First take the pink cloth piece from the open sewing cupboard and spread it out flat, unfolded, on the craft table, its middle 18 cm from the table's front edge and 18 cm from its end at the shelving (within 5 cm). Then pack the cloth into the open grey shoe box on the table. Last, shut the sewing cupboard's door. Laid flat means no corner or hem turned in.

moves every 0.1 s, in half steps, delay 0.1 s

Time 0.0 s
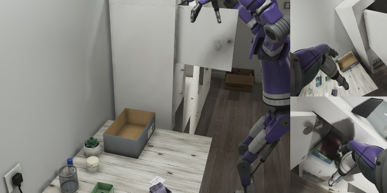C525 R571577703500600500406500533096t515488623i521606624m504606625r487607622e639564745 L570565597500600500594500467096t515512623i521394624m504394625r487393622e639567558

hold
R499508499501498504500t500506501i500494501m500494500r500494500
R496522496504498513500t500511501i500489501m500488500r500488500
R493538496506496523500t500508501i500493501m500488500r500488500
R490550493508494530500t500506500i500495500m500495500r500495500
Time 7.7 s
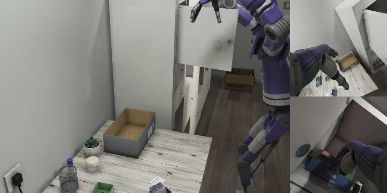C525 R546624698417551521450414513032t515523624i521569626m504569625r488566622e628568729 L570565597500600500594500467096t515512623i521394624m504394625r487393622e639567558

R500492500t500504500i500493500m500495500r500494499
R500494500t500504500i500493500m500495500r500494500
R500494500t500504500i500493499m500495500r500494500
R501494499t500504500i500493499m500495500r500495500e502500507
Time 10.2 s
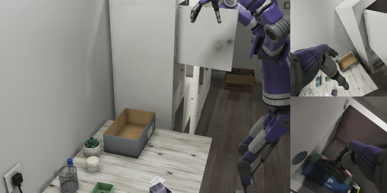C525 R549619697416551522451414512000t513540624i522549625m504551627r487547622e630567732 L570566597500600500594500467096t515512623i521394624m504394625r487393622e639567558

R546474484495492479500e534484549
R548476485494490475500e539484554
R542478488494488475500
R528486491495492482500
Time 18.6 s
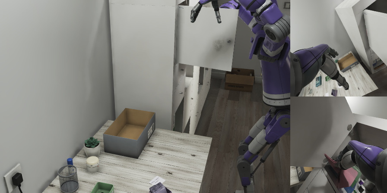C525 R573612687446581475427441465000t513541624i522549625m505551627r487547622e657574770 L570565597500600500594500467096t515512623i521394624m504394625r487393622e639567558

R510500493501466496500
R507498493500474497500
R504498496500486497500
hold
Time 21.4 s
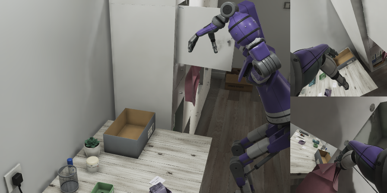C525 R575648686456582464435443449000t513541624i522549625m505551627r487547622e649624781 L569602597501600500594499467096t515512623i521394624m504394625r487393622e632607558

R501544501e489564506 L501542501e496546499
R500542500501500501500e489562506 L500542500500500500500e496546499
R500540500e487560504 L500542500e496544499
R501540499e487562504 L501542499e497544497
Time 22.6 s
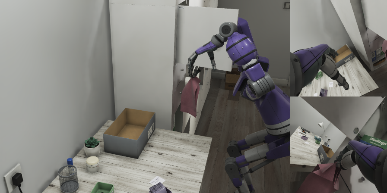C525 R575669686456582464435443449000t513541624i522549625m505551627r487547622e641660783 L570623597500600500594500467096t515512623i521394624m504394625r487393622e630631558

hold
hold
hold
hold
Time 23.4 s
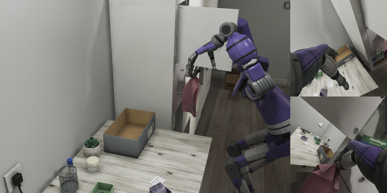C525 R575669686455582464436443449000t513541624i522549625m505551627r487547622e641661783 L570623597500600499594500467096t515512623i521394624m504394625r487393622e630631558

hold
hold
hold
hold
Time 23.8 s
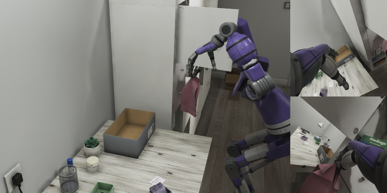C525 R575669686455582464436443449000t513541624i522549625m505551627r487547622e641661783 L570623597500600499594500467096t515512623i521394624m504394625r487393622e630631558

hold
hold
hold
hold
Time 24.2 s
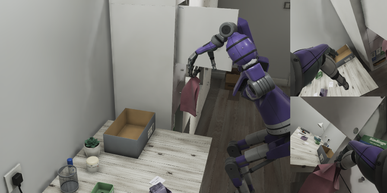C525 R575669686455582464436443449000t513541624i522549625m505551627r487547622e641661783 L570623597500600499594500467096t515512623i521394624m504394625r487393622e630631558

hold
hold
hold
hold
hold
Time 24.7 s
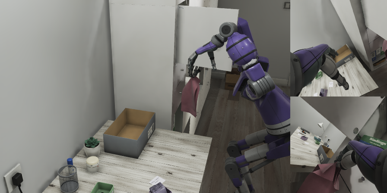C525 R575669686455582464436443449000t513541624i522549625m505551627r487547622e641661783 L570623597500600499594500467096t515512623i521394624m504394625r487393622e630631558

hold
hold
hold
hold
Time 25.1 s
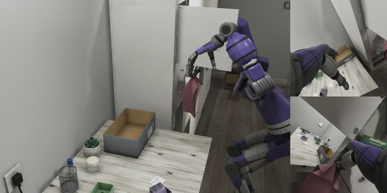C525 R575669686455582464436443449000t513541624i522549625m505551627r487547622e641661783 L570623597500600499594500467096t515512623i521394624m504394625r487393622e630631558

hold
hold
hold
hold
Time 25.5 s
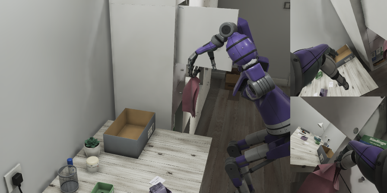C525 R575669686455582464436443449000t513541624i522549625m505551627r487547622e641661783 L570623597500600499594500467096t515512623i521394624m504394625r487393622e630631558

hold
hold
hold
hold
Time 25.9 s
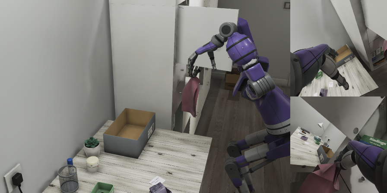C525 R575669686455582464436443449000t513541624i522549625m505551627r487547622e641661783 L570623597500600499594500467096t515512623i521394624m504394625r487393622e630631558

hold
hold
hold
hold
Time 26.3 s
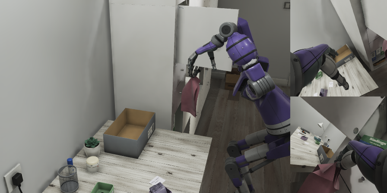C525 R575669686455582464436443449000t513541624i522549625m505551627r487547622e641661783 L570623597500600499594500467096t515512623i521394624m504394625r487393622e630631558

hold
hold
L500502497501500501500r500501500
R500500494497498503500 L500510492504498504500t500494501i500506501m500506500r500506500
R497500486495496509500 L500522486507494507500t500489501i500511501m500512500r500512500
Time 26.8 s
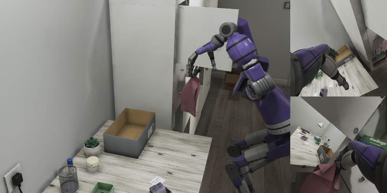C525 R575669686455582464436443449000t513541624i522549625m505551627r487547622e641661783 L570623597500600500594500467096t515512623i521394624m504394625r487393622e630631558

R494500475489492514500 L498544473514486511500t500488501i500512501m500512500r500512500
R491500466483488517500 L498560462519482515500t500487500i500512500m500512500r500512500
R491502466483488517500 L496560463517484517500t500488500i500511500m500512500r500512500
R492502470486490514500 L497548472514486514500t500488500i500511500m500512500r500512500
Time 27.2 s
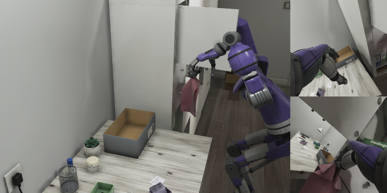C525 R574669681451575456444434451000t513541624i522549625m505551627r487547622e638667782 L570631592492599509596510475076t515499624i521408626m504407625r488407622e626647552

R494500475488490513500 L495542479513488512500t500487500i500511500m500512500r500512500
R492500473488492513500e489522495 L498544476513488512500t500499500i500500499m500501500r500505500e456592511
R488500469488492513500e480546481 L498550470514486514500t500491499i500505499m500502499r500505500e480592506
R488500466488492513500e474562472 L499556463516482512500t500501500i500503500m500503500r500502500e500592506
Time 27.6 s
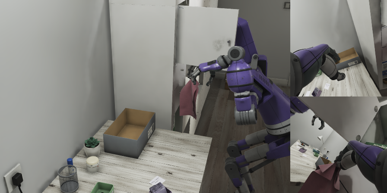C525 R572668674447565446454424454000t513540624i522549625m505551627r487547622e635674780 L568640588480596518596523486050t515485624i521421625m504421625r488421622e615669552

R484500459489492512500e464572460 L499560460517482514500t500496500i500505500r500504500e503600514
R475498445490494510500e452562446 L498566459519482518500t500498500i500504500m500504500e506610523
R465496433492494509500e443560429 L498574459523480519500t500490499i500504500e519620529
R459496424494496506500e442548419 L498578459524478518500t501478495i500512498m500505498e537620533
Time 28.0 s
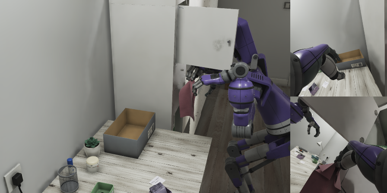C525 R569668666445556438463417457000t513540624i522549625m505551627r487547622e628687772 L567652580467590527594534501044t515482624i521424625m504423625r488425622e615690555

R460496426494498503500e448532422 L496574466526478514500t500498500i500501500m500501500e552604533
R463496429494498503500e455528420 L498572479530480506500t500507502i500497501e560590533
R462498430496498504500e459530419 L497572489534482502500t499513502m500499501e567578531
R462496430e463522420 L497570494535484498500t500506501e569568533
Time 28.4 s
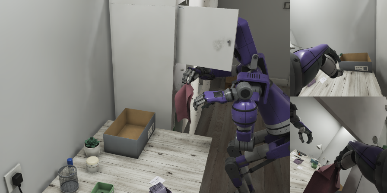C525 R561667650445552435466415460000t513540624i522549625m505551627r487547622e616694756 L566667574453580537588541523032t515474624i521428625m504426625r488425622e625712562

R463496434499502501500e467508427 L497568497535484498500e553560540
R466496437500504500500 L499568499535484498500e536560552
R465498438 L497570500537484496500e525562560
R466498440501504499500 L497568500537486496500e521556565
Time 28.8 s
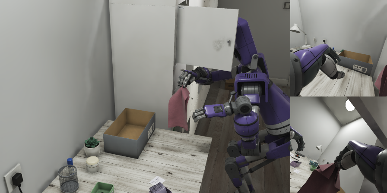C525 R553666636445551434467414461000t513540624i522549625m505551627r487547622e609696741 L566681573449569551585532543040t515481625i521426626m504426625r488425622e636726570

R468498441501506499500e478478442 L497568500537484496500
R468498441e478466448 L497570500537484496500
R468498444500504500500e482470449 L497568500537484496500
R471498447500504500500e489488439 L497566500534486496500
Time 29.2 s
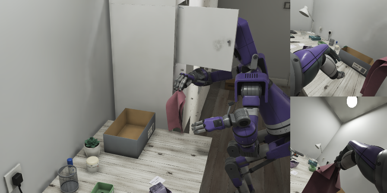C525 R546666624443553437465415461000t513540624i522549625m505551627r487547622e604692729 L565695574444556561580516558040t515480625i521426626m504426625r488425622e640737584

R476498452501504499500e495500439 L499558501530488498500
R482498466e498502453 L499542501521492498500
R488498480500502500500 L499524501513494498500
L500510500
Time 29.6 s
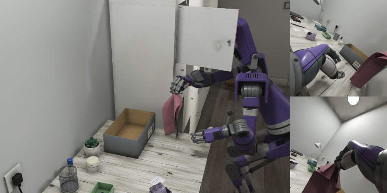C525 R540666615442554438463416461000t513540624i522549625m505551627r487547622e603690718 L564706574439543567574501567040t515480625i521426626m504426625r488425622e643743597

R499500499
hold
hold
hold
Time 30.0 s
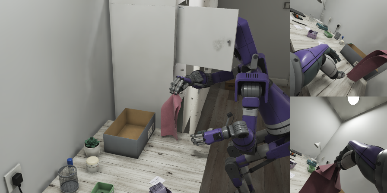C525 R539665614442553439463415461000t513540624i522549625m505551627r487547622e603690716 L564707574439542567574500568040t515480625i521426626m504426625r488425622e644743598

hold
hold
hold
hold
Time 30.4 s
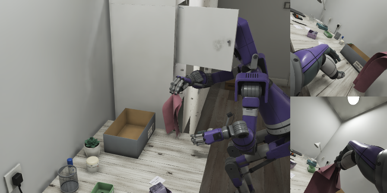C525 R539665614442553439463415461000t513540624i522549625m505551627r487547622e603690716 L564707574439542567574500568040t515480625i521426626m504426625r488425622e644743598

hold
hold
hold
hold
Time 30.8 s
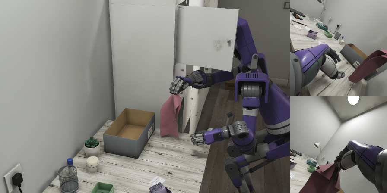C525 R539665614442553439463415461000t513540624i522549625m505551627r487547622e603690716 L564707574439542567574500568040t515480625i521426626m504426625r488425622e644743598

hold
hold
hold
hold
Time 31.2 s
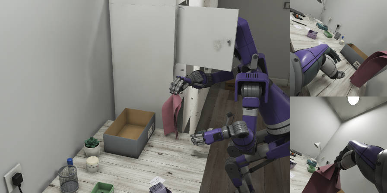C525 R539665614442553439463415461000t513540624i522549625m505551627r487547622e603690716 L564707574439542567574500568040t515480625i521426626m504426625r488425622e644743598

hold
hold
hold
hold
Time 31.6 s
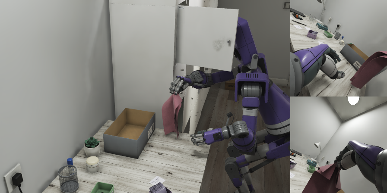C525 R539665614442553439463415461000t513540624i522549625m505551627r487547622e603690716 L564707574439542567574500568040t515480625i521426626m504426625r488425622e644743598

hold
hold
hold
hold
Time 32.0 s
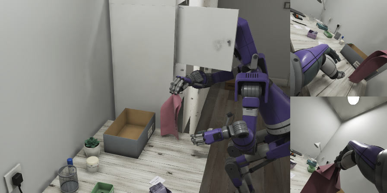C525 R539665614442553439463415461000t513540624i522549625m505551627r487547622e603690716 L564707574439542567574500568040t515480625i521426626m504426625r488425622e644743598

hold
hold
hold
hold
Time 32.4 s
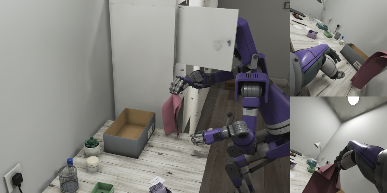C525 R539665614442553439463415461000t513540624i522549625m505551627r487547622e603690716 L564707574439542567574500568040t515480625i521426626m504426625r488425622e644743598

hold
hold
hold
hold
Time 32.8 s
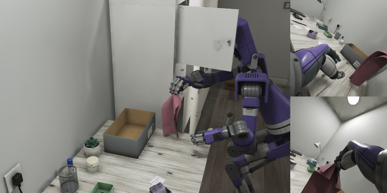C525 R539665614442553439463415461000t513540624i522549625m505551627r487547622e603690716 L564707574439542567574500568040t515480625i521426626m504426625r488425622e644743598

hold
hold
hold
hold
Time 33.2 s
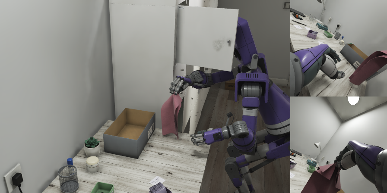C525 R539665614442553439463415461000t513540624i522549625m505551627r487547622e603690716 L564707574439542567574500568040t515480625i521426626m504426625r488425622e644743598

hold
hold
hold
hold
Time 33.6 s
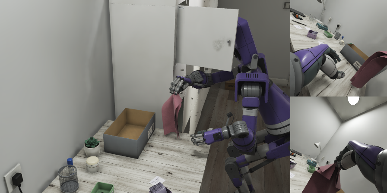C525 R539665614442553439463415461000t513540624i522549625m505551627r487547622e603690716 L564707574439542567574500568040t515480625i521426626m504426625r488425622e644743598

hold
hold
hold
hold
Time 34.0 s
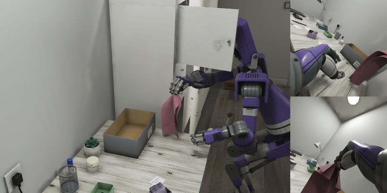C525 R539665614442553439463415461000t513540624i522549625m505551627r487547622e603690716 L564707574439542567574500568040t515480625i521426626m504426625r488425622e644743598

hold
hold
hold
hold
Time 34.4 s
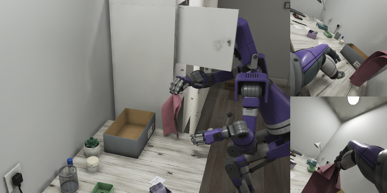C525 R539665614442553439463415461000t513540624i522549625m505551627r487547622e603690716 L564707574439542567574500568040t515480625i521426626m504426625r488425622e644743598

hold
hold
hold
hold
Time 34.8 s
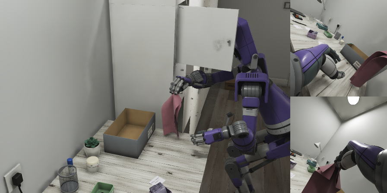C525 R539665614442553439463415461000t513540624i522549625m505551627r487547622e603690716 L564707574439542567574500568040t515480625i521426626m504426625r488425622e644743598

hold
hold
hold
hold
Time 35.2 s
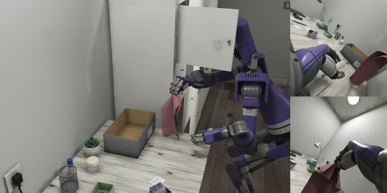C525 R539665614442553439463415461000t513540624i522549625m505551627r487547622e603690716 L564707574439542567574500568040t515480625i521426626m504426625r488425622e644743598

hold
hold
hold
hold
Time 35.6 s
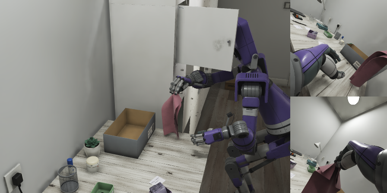C525 R539665614442553439463415461000t513540624i522549625m505551627r487547622e603690716 L564707574439542567574500568040t515480625i521426626m504426625r488425622e644743598

hold
hold
hold
hold
hold
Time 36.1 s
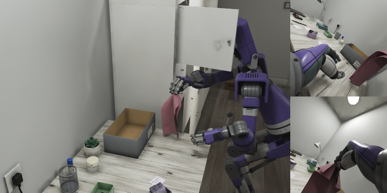C525 R539665614442553439463415461000t513540624i522549625m505551627r487547622e603690716 L564707574439542567574500568040t515480625i521426626m504426625r488425622e644743598

hold
hold
hold
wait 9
L483506509499508499500
